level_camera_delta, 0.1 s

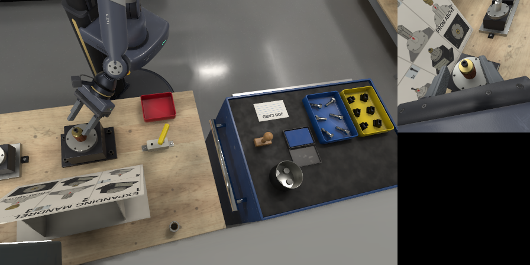R -273 752 317, -54 59 -61, -75 1 67, 59. Base. Camera 936, 13 92 38, 99 -14 0

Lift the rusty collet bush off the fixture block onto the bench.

R494521494500500500497 B500500500
